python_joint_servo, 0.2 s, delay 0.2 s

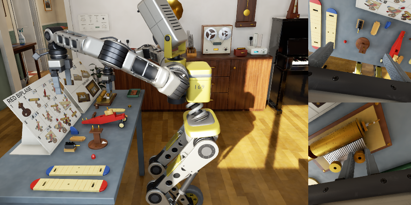R joints 98 65 -108 78 -85 79 26, 475 -446 58, 1 -1 -100, -24 -97 0, 23. L joints 128 30 -115 68 -59 99 -147, 512 214 305, 0 0 -100, 0 -100 0, 110. Torso joints 308. Base. Camera 98 1184 612, 4 -93 -37, -100 -3 -3
right.servo_j([1.712, 1.137, -1.894, 1.365, -1.479, 1.387, 0.452])
right.gripper.move(0.023)
left.servo_j([2.233, 0.524, -1.999, 1.187, -1.026, 1.726, -2.560])
left.gripper.move(0.110)
torso.move(0.308)
base.move(0.000, 0.000, 0.000)

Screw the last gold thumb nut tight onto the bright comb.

right.servo_j([1.706, 1.136, -1.894, 1.361, -1.472, 1.390, 1.367])
right.gripper.move(0.012)
left.servo_j([2.231, 0.527, -2.000, 1.194, -1.028, 1.721, -2.557])
torso.move(0.310)
